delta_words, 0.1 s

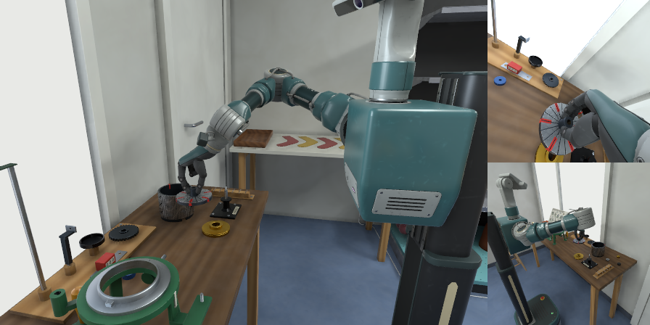R -145 314 765, 0 100 0, -93 0 36, 12, tips 14 32 124, 24 57 125, 7 61 126, -10 43 56, -22 42 51. Base. Camera 469, 0 29 96, 100 0 0

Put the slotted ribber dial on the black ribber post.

R right 21 up 1 away 56 cw 2 close 12t504522492i497489495m499489495r500500500l500500500 B500500500
